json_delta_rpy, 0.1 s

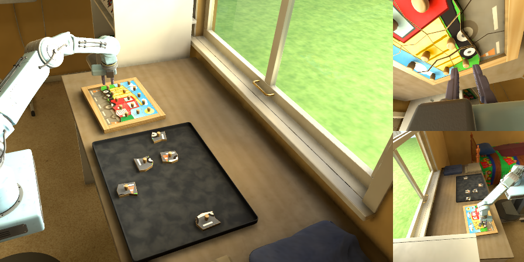R 553 538 834, 5 21 -98, -98 21 0, 25. Base. Camera 254 -912 1689, 37 70 -61, 91 -41 7

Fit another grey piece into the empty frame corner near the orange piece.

{"arm": {"position": {"x": 4.3, "y": -21.5, "z": 3.1}, "rotation": {"roll": -0.5, "pitch": 0.3, "yaw": 3.3}}}
